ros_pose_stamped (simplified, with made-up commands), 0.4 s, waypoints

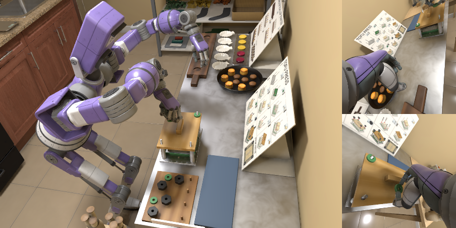R 440 -69 136, -12 -23 -97, 88 -47 0, 12, tips 17 27 107, 18 65 107, 6 45 65, -10 42 58. L 494 363 151, 0 -1 -100, -70 71 -1, 42, tips 15 -18 125, 23 -76 125, 6 -75 126, -10 -40 66. Base. Camera 728 -914 936, -24 72 -65, 97 23 -10
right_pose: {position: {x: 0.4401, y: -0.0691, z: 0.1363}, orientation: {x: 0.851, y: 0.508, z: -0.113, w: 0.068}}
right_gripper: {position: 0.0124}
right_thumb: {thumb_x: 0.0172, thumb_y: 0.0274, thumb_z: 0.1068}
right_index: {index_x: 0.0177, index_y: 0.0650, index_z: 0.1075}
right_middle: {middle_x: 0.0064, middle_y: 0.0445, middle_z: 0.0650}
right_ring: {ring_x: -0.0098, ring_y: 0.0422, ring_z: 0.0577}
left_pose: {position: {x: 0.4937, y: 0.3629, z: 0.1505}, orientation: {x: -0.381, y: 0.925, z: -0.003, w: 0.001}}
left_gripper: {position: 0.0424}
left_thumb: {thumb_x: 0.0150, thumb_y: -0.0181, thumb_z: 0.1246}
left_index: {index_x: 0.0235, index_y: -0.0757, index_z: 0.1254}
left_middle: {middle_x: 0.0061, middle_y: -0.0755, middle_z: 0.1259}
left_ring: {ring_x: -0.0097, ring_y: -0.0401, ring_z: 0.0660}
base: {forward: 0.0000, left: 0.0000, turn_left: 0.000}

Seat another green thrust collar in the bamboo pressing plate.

right_pose: {position: {x: 0.4198, y: 0.0029, z: 0.1264}, orientation: {x: 0.837, y: 0.531, z: -0.111, w: 0.068}}
right_gripper: {position: 0.0000}
right_thumb: {thumb_x: 0.0172, thumb_y: 0.0302, thumb_z: 0.1054}
right_index: {index_x: 0.0184, index_y: 0.0609, index_z: 0.1059}
right_middle: {middle_x: 0.0064, middle_y: 0.0445, middle_z: 0.0655}
right_ring: {ring_x: -0.0098, ring_y: 0.0424, ring_z: 0.0583}
left_pose: {position: {x: 0.4935, y: 0.3631, z: 0.1507}, orientation: {x: -0.381, y: 0.925, z: -0.004, w: 0.001}}
left_gripper: {position: 0.0427}
left_thumb: {thumb_x: 0.0150, thumb_y: -0.0182, thumb_z: 0.1246}
left_index: {index_x: 0.0235, index_y: -0.0754, index_z: 0.1254}
left_ring: {ring_x: -0.0097, ring_y: -0.0401, ring_z: 0.0654}
base: {forward: 0.0001, left: -0.0002, turn_left: 0.000}
